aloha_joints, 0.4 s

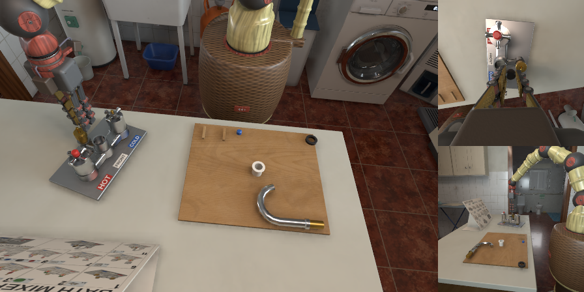R joints 44 23 26 76 1 56 -33, 497 -448 155, -1 2 -100, -19 -98 -1, 21. Torso joints 205. Camera 952 -96 686, -60 1 -80, -5 100 5
[0.769, 0.400, 0.450, 1.330, 0.010, 0.973, -0.580, 0.16, 0.205]

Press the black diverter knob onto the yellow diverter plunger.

[0.804, 0.445, 0.436, 1.282, 0.001, 0.986, -0.609, 0.08, 0.205]
